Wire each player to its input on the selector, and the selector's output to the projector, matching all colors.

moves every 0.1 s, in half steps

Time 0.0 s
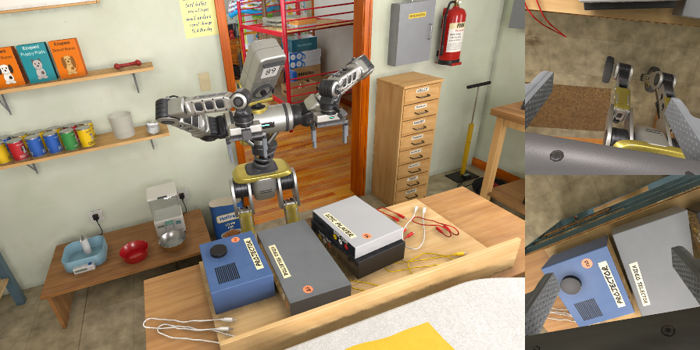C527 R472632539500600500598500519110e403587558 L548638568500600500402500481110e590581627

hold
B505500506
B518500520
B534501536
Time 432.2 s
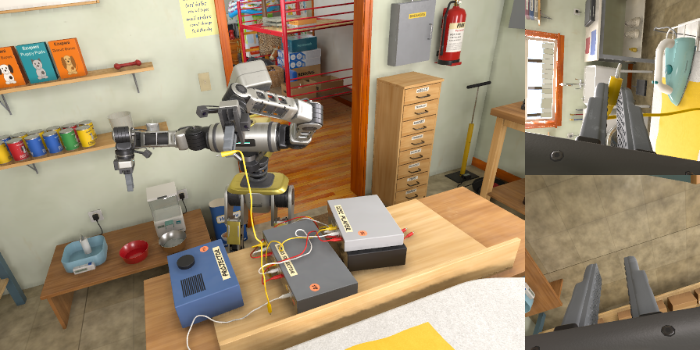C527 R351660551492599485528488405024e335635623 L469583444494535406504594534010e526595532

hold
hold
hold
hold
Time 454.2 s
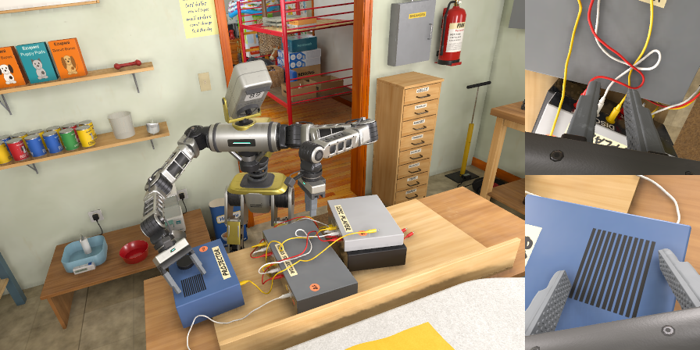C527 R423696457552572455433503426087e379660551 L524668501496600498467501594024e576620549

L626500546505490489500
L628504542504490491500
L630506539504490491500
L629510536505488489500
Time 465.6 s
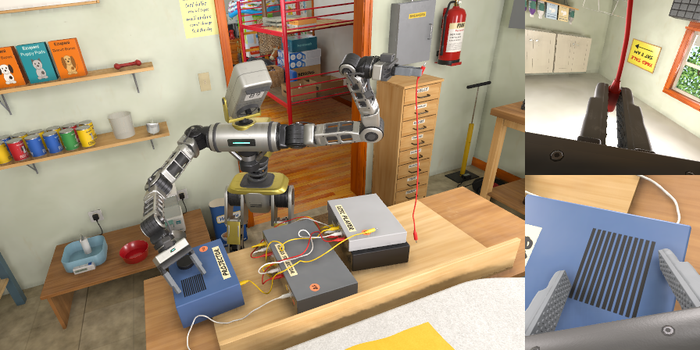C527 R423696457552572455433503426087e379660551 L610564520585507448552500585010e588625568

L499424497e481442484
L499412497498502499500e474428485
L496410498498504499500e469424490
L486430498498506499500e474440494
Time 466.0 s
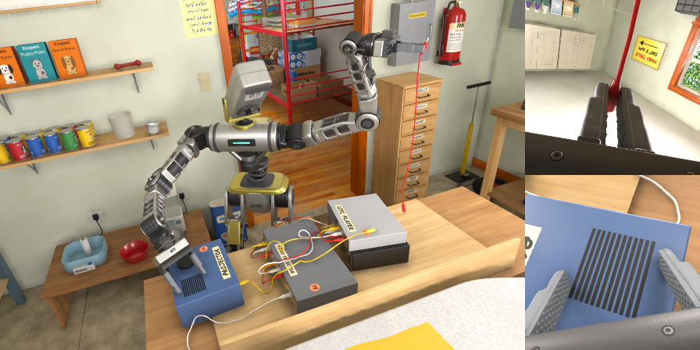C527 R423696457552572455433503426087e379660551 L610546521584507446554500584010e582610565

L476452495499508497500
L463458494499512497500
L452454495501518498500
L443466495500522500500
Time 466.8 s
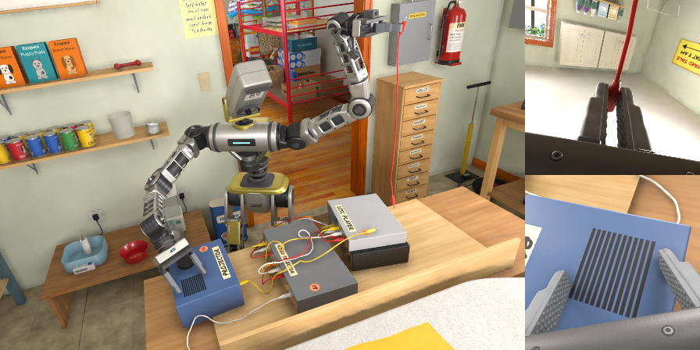C527 R423696457552573455433503426087e379660551 L592533521568505427574500568010e576600563

L459502494501522498500
L452502495500524500500
L444500496498524499500
L444500496498522499500
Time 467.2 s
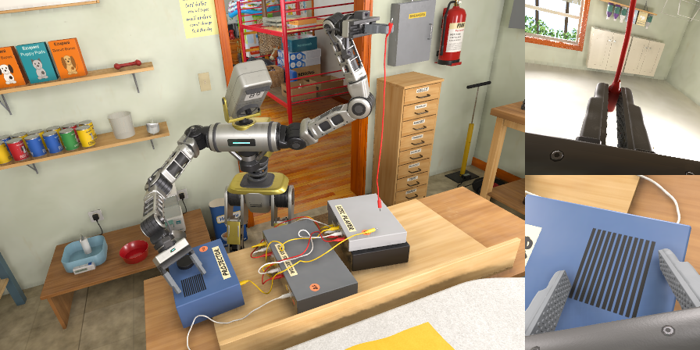C527 R423696457552573455433503426087e379660551 L583533521554504416584500554010e576599563

L452500495500520500500
L468500494500514500500
L483502494500508500500
L494502495
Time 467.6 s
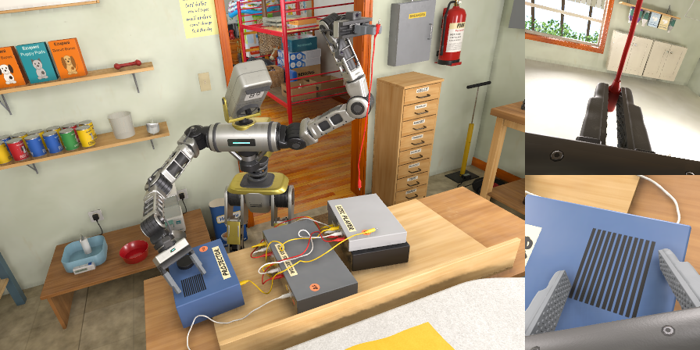C527 R423696457552572455433503426087e379660551 L575533521546503411589500546010e575599562

hold
hold
hold
hold
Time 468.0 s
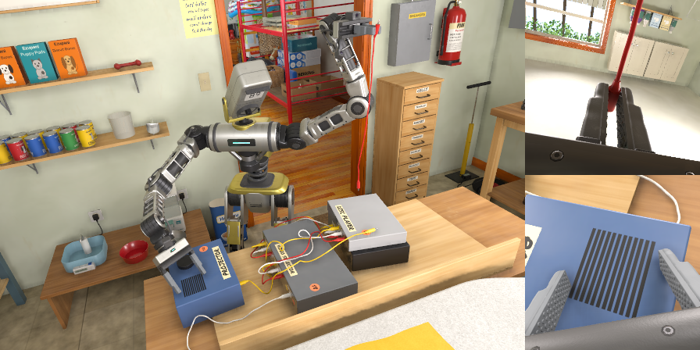C527 R423696457552573455433503426087e379660551 L575533521545503411589501545010e575599562

L499500493
hold
L499502493
hold
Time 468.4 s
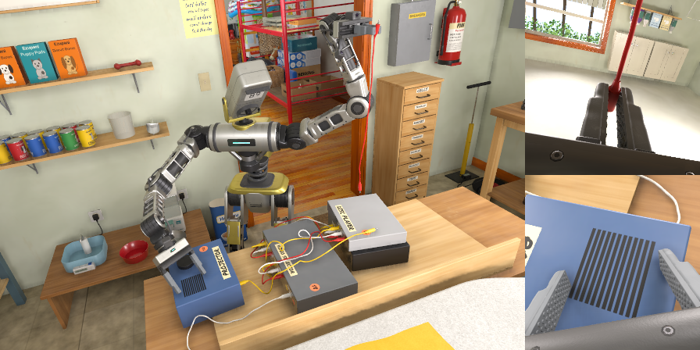C527 R423696457552573455433503426087e379660551 L575533520545503411589500545010e575599562

hold
hold
hold
hold
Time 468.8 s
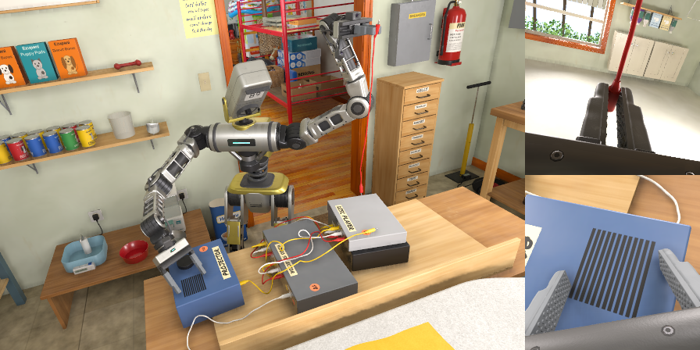C527 R423696457552573455433503426087e379660551 L575533520545503411589500545010e575599562

hold
hold
hold
hold
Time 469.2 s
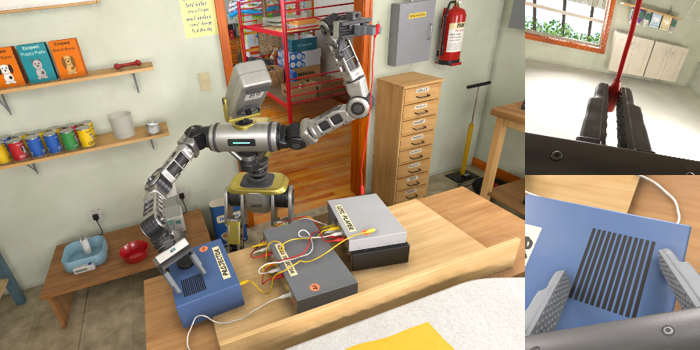C527 R423696457552573455433503426087e379660551 L575533520545503411589501545010e575599562

hold
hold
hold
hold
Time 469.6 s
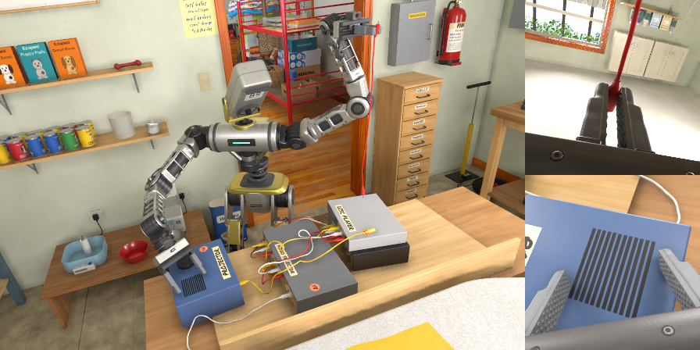C527 R423696457552573455433503426087e379660551 L575533520545503411589501545010e575599562

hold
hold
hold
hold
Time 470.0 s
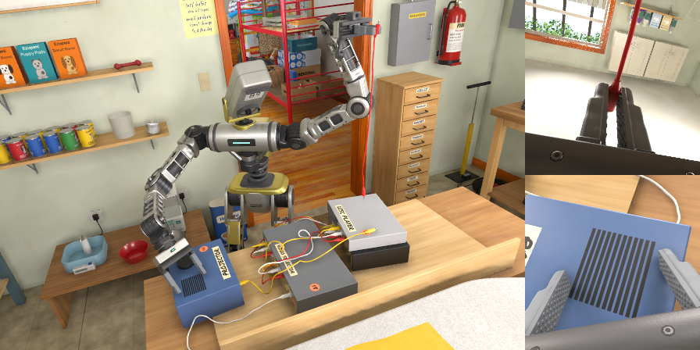C527 R423696457552573455433503426087e379660551 L575533520545503411589501545010e575599562

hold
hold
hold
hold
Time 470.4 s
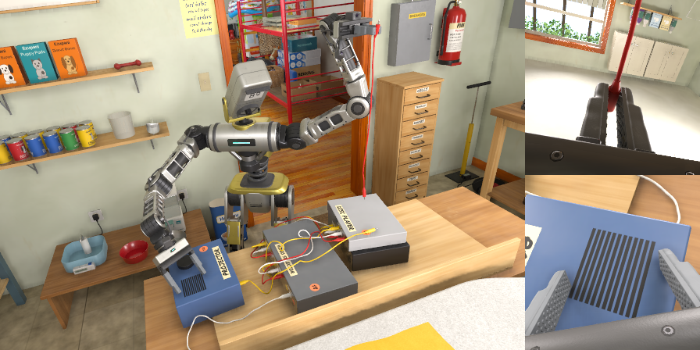C527 R423696457552573455433503426087e379660551 L575533520545503411589501545010e575599562

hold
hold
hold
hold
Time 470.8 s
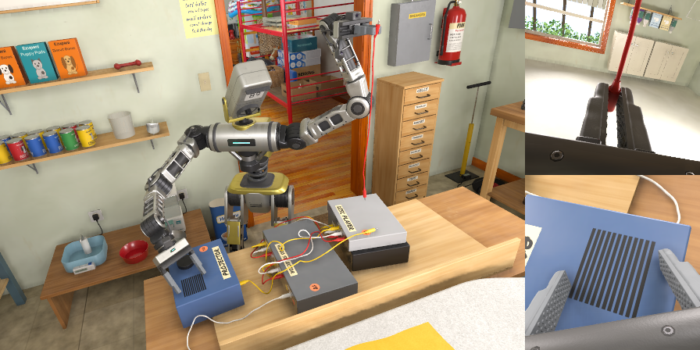C527 R423696457552573455433503426087e379660551 L575533520545503411589501545010e575599562

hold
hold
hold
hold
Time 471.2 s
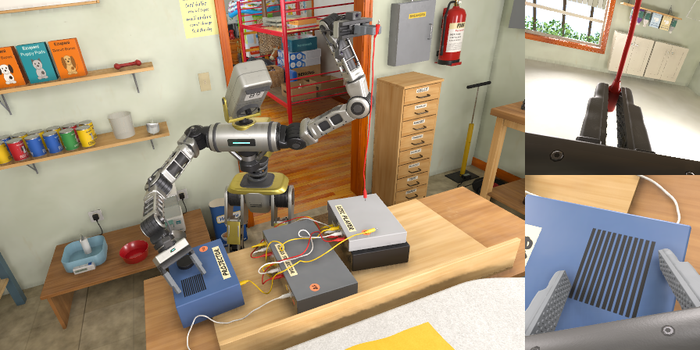C527 R423696457552573455433503426087e379660551 L575533520545503411589501545010e575599562

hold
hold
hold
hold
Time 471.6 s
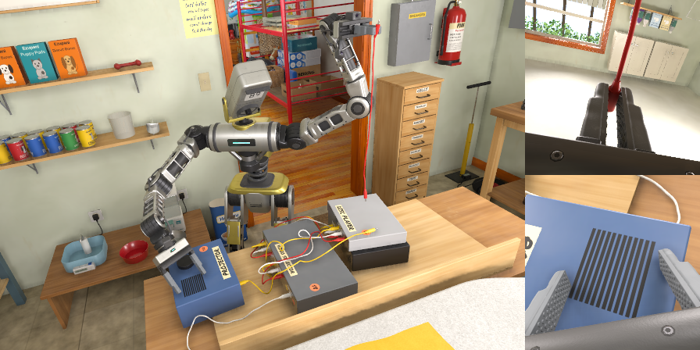C527 R423696457552573455433503426087e379660551 L575533520545503411589501545010e575599562

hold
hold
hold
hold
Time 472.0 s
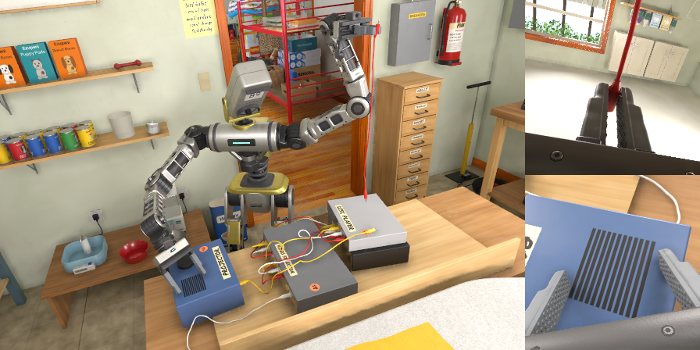C527 R423696457552573455433503426087e379660551 L575533520545503411589501545010e575599562

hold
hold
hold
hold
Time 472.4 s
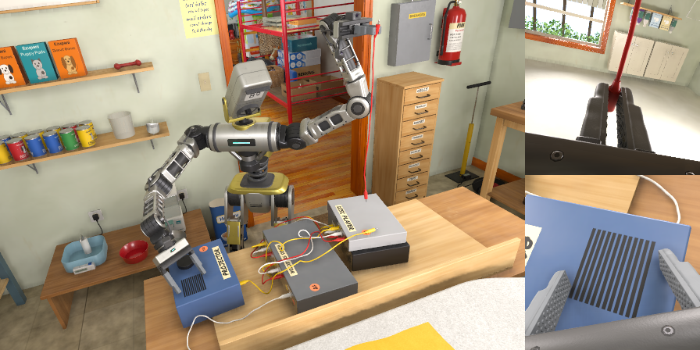C527 R423696457552573455433503426087e379660551 L575533520545503411589501545010e575599562

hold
L493518492501510498500
L484538488501520498500
L479558484500532500500
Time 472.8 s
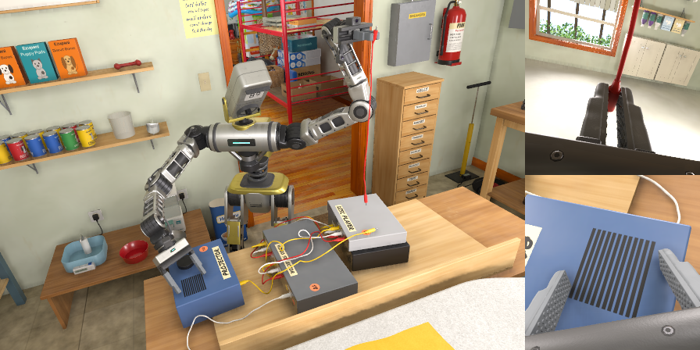C527 R423696457552573455433503426087e379660551 L573538519536503407593500536010e577603562

L474572481502540501500
L468578483502542501500
L462578482504542502500
L449580476506542501500
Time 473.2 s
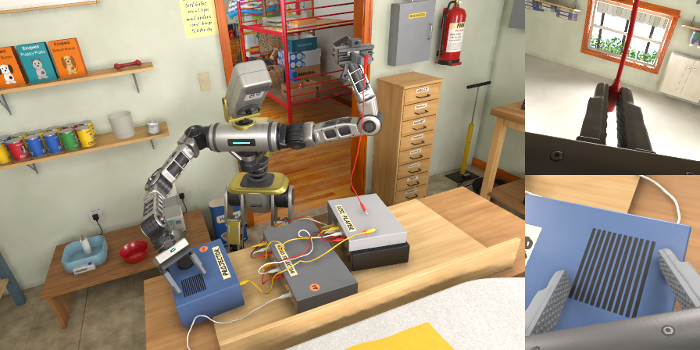C527 R423696457552573455433503426087e379660551 L566554516507504400600500507010e586618567

L437580469512540499500
L421582461519536498500
L408586455521534497500
L403588452521534497500
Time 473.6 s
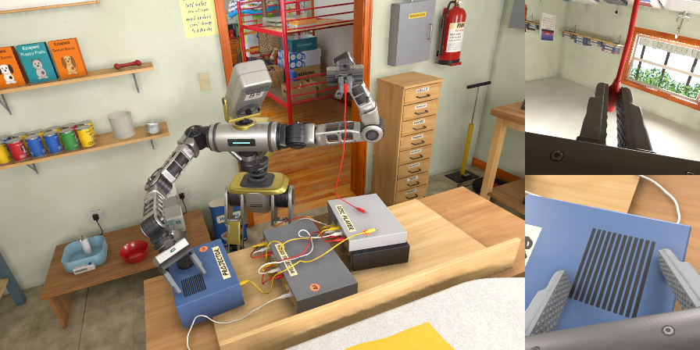C527 R423696457552573455433503426087e379660551 L551570510484515402599500483010e589627572

L404588455522534495500
L404586455523534493500
L406586456521534492500
L407588459520534490500
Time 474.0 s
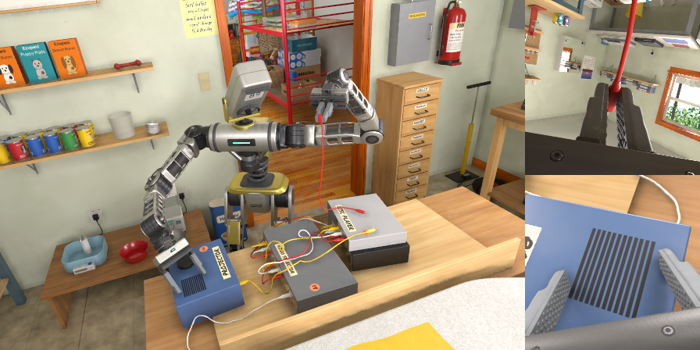C527 R423696457552573455433503426087e379660551 L529590500459533415590500457010e589629571

L410592462521532488500e491494481
L412594466522528486500
L414594471522526486500
L414600475523524484500
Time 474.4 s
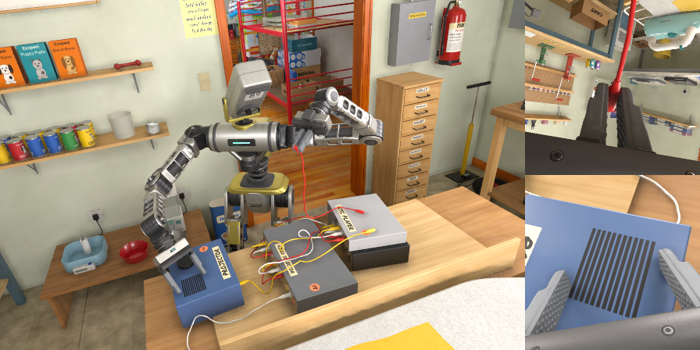C527 R423696457552573455433503426087e379660551 L510610494447550431579500439010e587628564

L420602478524522482500
L423604481523520480500
L424604484523518480500
L424604487521518479500e461494442
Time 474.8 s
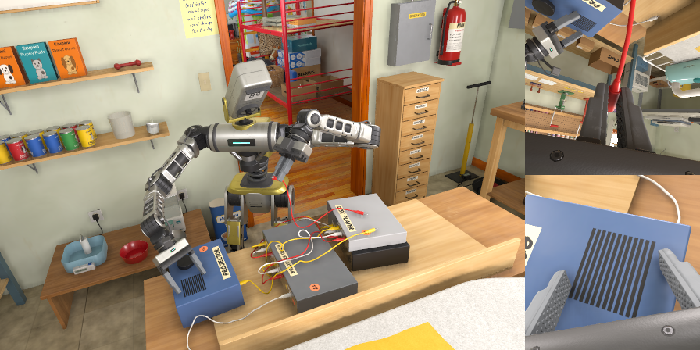C527 R423696457552573455433503426087e379660551 L493632491447568449569500428010e580627552

L429604487518518480500
L435598487512520484500
L441596490510520489500
L447590491505518494500
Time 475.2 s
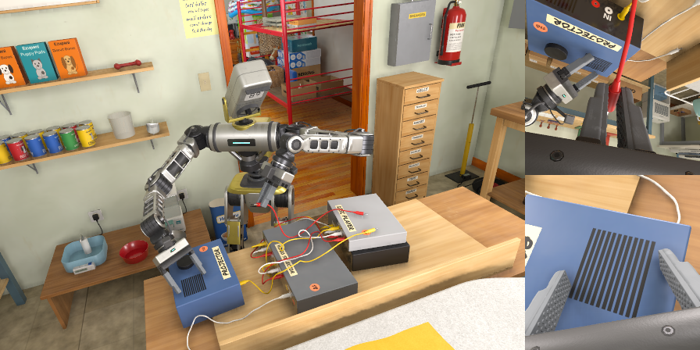C527 R423696457552573455433503426087e379660551 L480653489449578463558500419010e571628541

L449588492504518495500
L451588492502520496500
L453588491500520500500e475526477
L454588494500520500500
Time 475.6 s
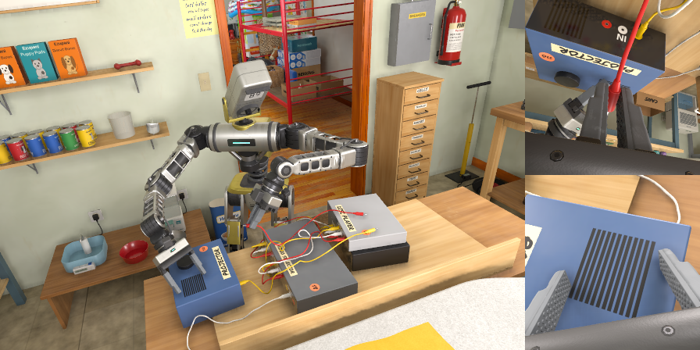C527 R423696457552573455433503426087e379660551 L470671488445579472546500411010e565634535

L455584492500520500500
L460572495500516500500
L471554495500512500500
L486530496
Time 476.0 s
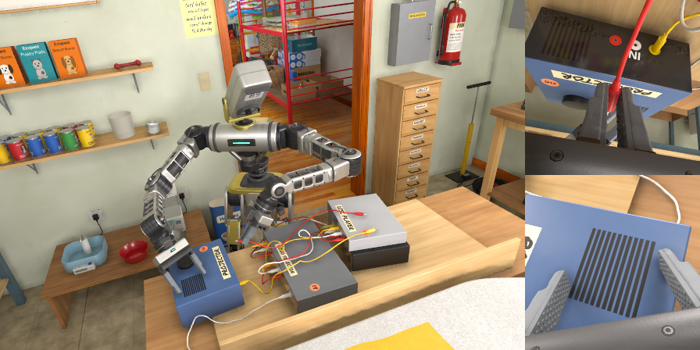C527 R423696457552573455433503426087e379660551 L462685487443579478536500407010e559640531

L495512496502502501500
L499502497
hold
L501500498500500500500
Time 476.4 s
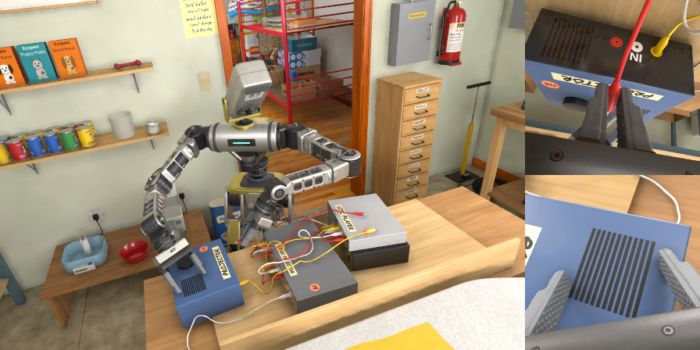C527 R423696457552573455433503426087e379660551 L462685487442579478535500406010e558641530

hold
R497528505 L499510497
R497508501 L499528497
R497484501 L499548497
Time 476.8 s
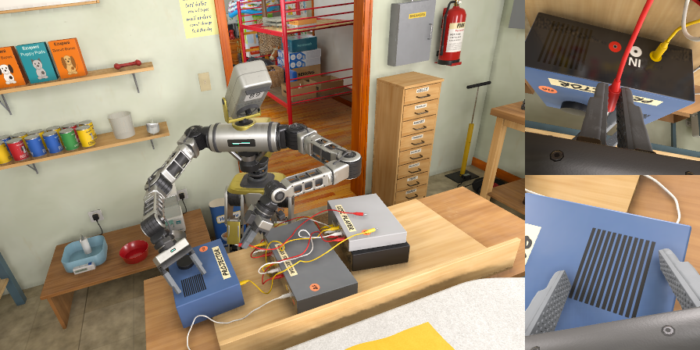C527 R423696457551575457433502425087e379659551 L462689487442579478535500406010e559642530

R497462501 L500558500
R494448517 L501560503
R484458548 L502556501
R482486558 L502552501
